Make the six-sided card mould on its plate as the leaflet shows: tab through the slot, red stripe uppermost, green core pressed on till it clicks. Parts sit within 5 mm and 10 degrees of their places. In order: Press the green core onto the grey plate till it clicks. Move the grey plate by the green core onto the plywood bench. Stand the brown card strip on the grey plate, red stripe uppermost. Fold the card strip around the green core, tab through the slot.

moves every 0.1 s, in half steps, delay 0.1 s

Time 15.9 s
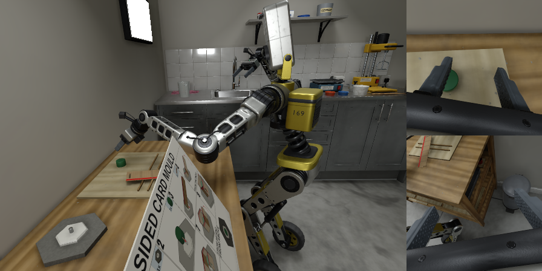C520 R554530580431561461455505589110e633554617 L404592468430567524532500595062e500575416

hold
hold
hold
L505498476499490496500
L514498450498482492500
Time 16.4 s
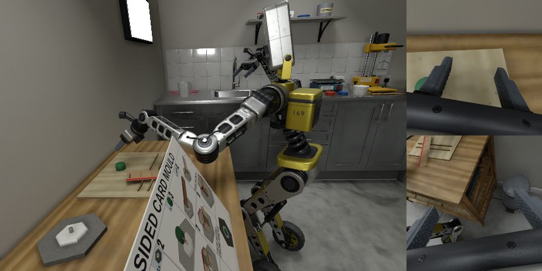C520 R554530580431561461455505589110e633554617 L404592466430568522530500595062e500574415

L521498431498474490500
L522500426498470490500
L518500435498474490500
L513498453498480492500
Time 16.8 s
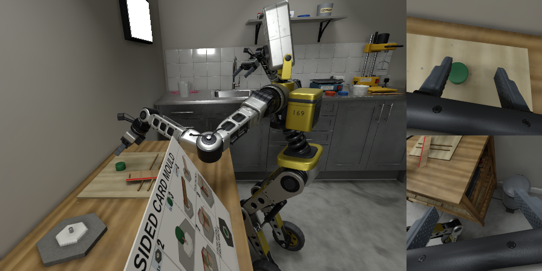C520 R554530580431561461455505589110e633554617 L408592452432573508511499599062e504570408

L507500474
L502500491
hold
hold
L495524503
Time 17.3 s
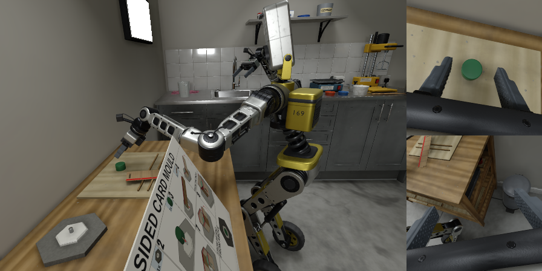C520 R554530580431561461455505589110e633554617 L409592448433574505507500600062e504568407

L489548504
L485556505
L486546503
L488540502
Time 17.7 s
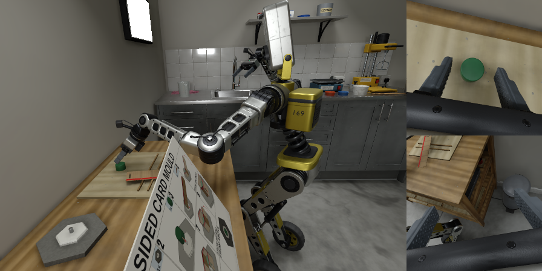C520 R554530580431561461455505589110e633554617 L407601449433574505507500600062e504573410

L488534500
L490528500
L494522501
L496514501
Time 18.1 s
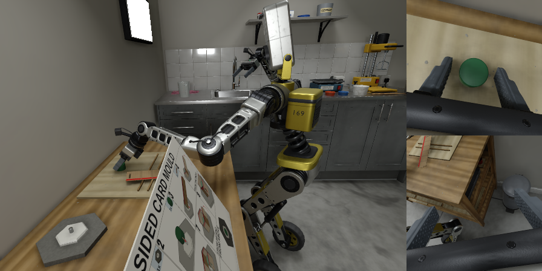C520 R554530580431561461455505589110e633554617 L404607449433574505507500600062e504576412

hold
hold
hold
L500498500500500500460
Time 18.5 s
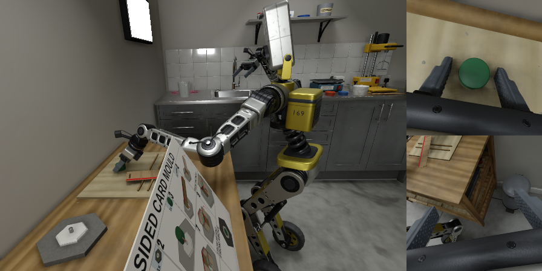C520 R554530580431561461455505589110e633554617 L404609449433574505507500600062e504576412

L500500500500500500460
L500500500500500500460
L500500500500500500490
L500500500500500500490
L500500500500500500490
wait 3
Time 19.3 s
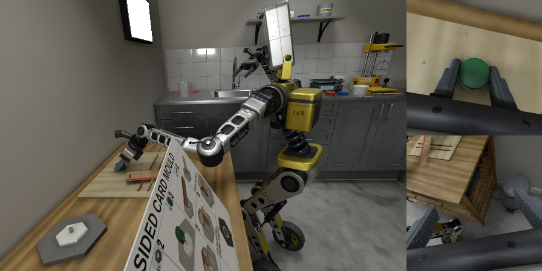C520 R554530580431561461455505589110e633554617 L404609449433574505507500600040e504576412

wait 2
L500468500
L500440492500498500500
L500438451503488495500
L499462406507478493500e507470474
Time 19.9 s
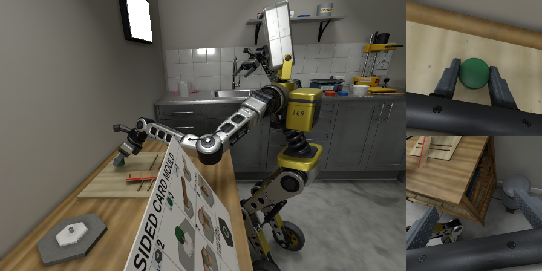C520 R554530580431561461455505589110e633554617 L404600445434575503503499600040e503572410

L496478380507472493500
L497488374507470493500
L499490372503468493500
L499490372501468494500
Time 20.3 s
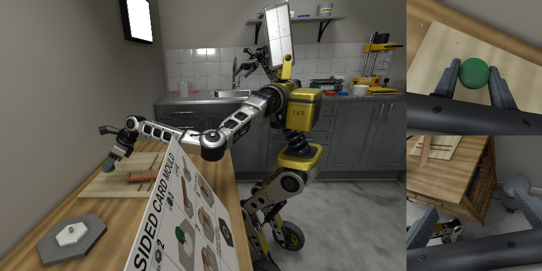C520 R554530580431561461455505589110e633554617 L403596416439579491479495598040e506566404

L499488372499468496500
L501486371496468499500
L504484371494468501500e501484494
L507482372493470504500
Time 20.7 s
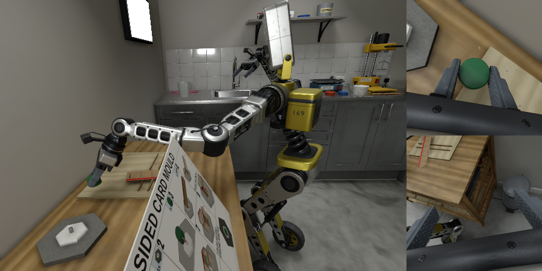C520 R554530580431561461455505589110e633554617 L404593388443579476457496590040e506561402

L511482371491470504500
L513484375491472506500
L517490392491476506500
L517496415493482506500
